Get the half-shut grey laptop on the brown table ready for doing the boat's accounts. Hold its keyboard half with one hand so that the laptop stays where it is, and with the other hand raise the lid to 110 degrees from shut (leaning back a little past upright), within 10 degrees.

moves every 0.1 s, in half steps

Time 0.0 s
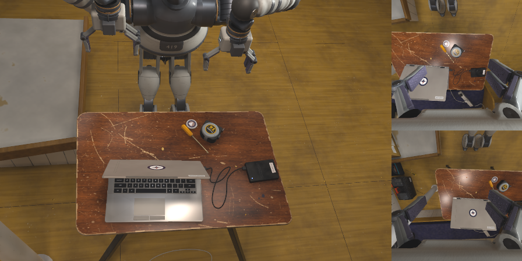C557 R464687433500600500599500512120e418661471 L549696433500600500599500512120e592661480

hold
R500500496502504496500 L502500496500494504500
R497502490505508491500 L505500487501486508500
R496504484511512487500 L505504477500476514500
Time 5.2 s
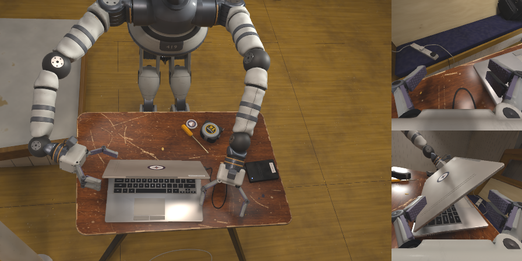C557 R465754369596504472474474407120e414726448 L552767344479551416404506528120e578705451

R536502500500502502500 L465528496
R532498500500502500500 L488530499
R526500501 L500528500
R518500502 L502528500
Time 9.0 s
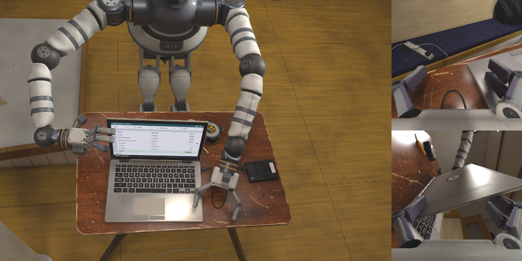C557 R468748392600495494494401485120e403727457 L548771343475549416404501529120e576713450

R490506519455502511500
R491506513461504511500
R493504507467506510500
R494502501475504507500
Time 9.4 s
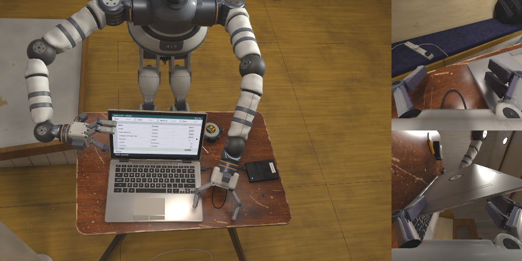C557 R468750396600498495498400503120e399726460 L548771343475549416404501529120e576713450

hold
R495498493484504504500
hold
R495498493486506504500
R495500494496504502500
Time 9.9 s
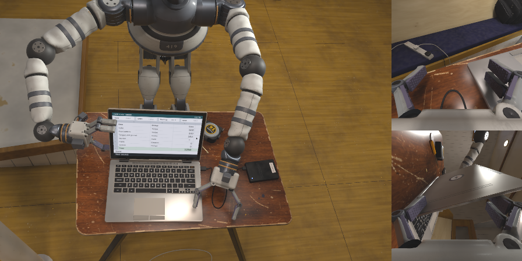C557 R468750396600498495499400505120e399726461 L548771343475549416404501529120e576713450

R495500494506504503500 L506530501
R494498497514504502500 L506514501
R488494499516502500500 L506490501
R468482506510500499500 L512458501
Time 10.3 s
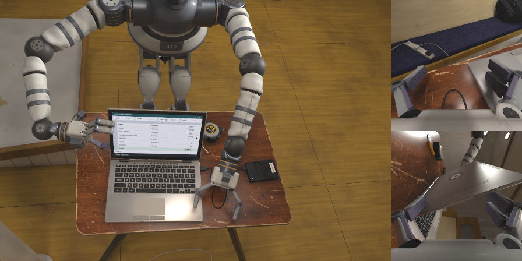C557 R466749396600500493499400495120e397725462 L549770343477550417404502528120e576710450

R449470510504500500500 L518428502
R439462515 L535420508
R440462517 L548434513
R442458519 L561444519
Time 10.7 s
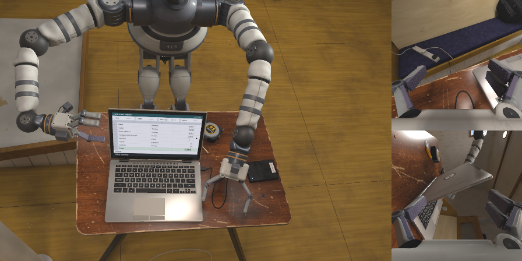C557 R454742399600500493499400493120e393721467 L555755345478550416404506529120e580697453

R444458521 L566452529
R446456522 L567460541
R450456522 L562468547
R462464518 L547478543
